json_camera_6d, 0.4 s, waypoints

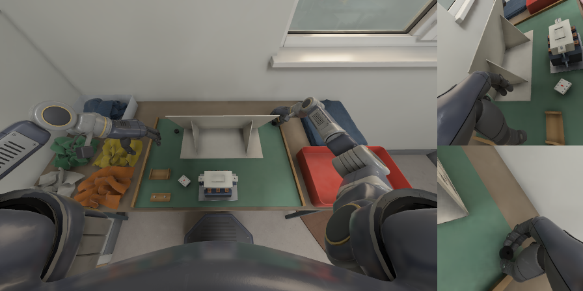R 323 -129 839, 0 53 85, -51 -73 45, 19, tips 15 31 124, 23 66 125, 6 64 125, -10 40 63, -21 39 57. L -263 5 525, 0 53 85, -86 43 -27, 73, tips 15 -3 124, 24 -90 125, 6 -91 125, -10 -41 65, -22 -39 59. Base. Head 0 58. Camera 1471, 0 -53 -85
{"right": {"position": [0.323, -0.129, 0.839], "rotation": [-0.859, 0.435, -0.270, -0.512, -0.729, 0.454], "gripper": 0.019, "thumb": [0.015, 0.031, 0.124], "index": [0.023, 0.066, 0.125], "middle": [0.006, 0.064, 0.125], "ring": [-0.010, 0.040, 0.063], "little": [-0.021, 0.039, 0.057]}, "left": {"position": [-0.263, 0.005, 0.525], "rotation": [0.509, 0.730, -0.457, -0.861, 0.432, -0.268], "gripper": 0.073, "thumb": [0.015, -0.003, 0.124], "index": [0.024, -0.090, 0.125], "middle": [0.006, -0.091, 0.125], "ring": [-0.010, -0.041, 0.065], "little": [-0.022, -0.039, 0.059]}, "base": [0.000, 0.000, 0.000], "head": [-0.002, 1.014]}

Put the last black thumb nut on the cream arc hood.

{"right": {"position": [0.336, -0.134, 0.804], "rotation": [-0.793, 0.518, -0.321, -0.609, -0.672, 0.421], "gripper": 0.004, "thumb": [0.016, 0.038, 0.122], "index": [0.023, 0.062, 0.124], "middle": [0.006, 0.061, 0.124], "ring": [-0.010, 0.040, 0.059], "little": [-0.021, 0.039, 0.054]}, "left": {"position": [-0.304, -0.024, 0.543], "rotation": [0.509, 0.730, -0.457, -0.861, 0.433, -0.268], "gripper": 0.044, "thumb": [0.015, -0.015, 0.124], "index": [0.024, -0.077, 0.125], "middle": [0.006, -0.077, 0.125], "ring": [-0.010, -0.041, 0.065], "little": [-0.021, -0.039, 0.059]}, "base": [0.000, 0.000, 0.000], "head": [-0.002, 1.014]}
